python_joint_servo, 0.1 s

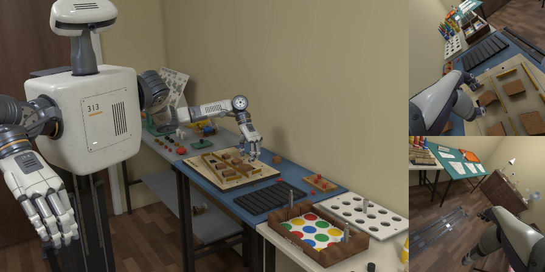R joints 35 80 -6 126 -103 89 -143, 445 -368 369, 0 0 -100, 100 0 0, 96, tips 15 -12 123, 21 106 124, 4 106 125, -13 107 122, -28 104 102. L joints -44 37 68 87 86 -88 -64, 161 644 80, -9 -7 -99, -96 28 7, 45, tips 15 -16 124, 24 -77 125, 6 -77 125, -10 -41 67, -21 -39 60. Torso joints 727. Base. Camera 1075 -665 751, -62 71 -34, 76 65 -5
right.servo_j([0.611, 1.399, -0.111, 2.206, -1.795, 1.556, -2.499])
right.gripper.move(0.096)
right.move_thumb(0.015, -0.012, 0.123)
right.move_index(0.021, 0.106, 0.124)
right.move_middle(0.004, 0.106, 0.125)
right.move_ring(-0.013, 0.107, 0.122)
right.move_little(-0.028, 0.104, 0.102)
left.servo_j([-0.764, 0.643, 1.191, 1.522, 1.505, -1.530, -1.120])
left.gripper.move(0.045)
left.move_thumb(0.015, -0.016, 0.124)
left.move_index(0.024, -0.077, 0.125)
left.move_middle(0.006, -0.077, 0.125)
left.move_ring(-0.010, -0.041, 0.067)
left.move_little(-0.021, -0.039, 0.060)
torso.move(0.727)
base.move(0.000, 0.000, 0.000)

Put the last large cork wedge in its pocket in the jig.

right.servo_j([0.606, 1.403, -0.107, 2.206, -1.793, 1.552, -2.499])
left.servo_j([-0.730, 0.689, 1.149, 1.396, 1.559, -1.585, -1.131])
left.move_little(-0.022, -0.039, 0.060)
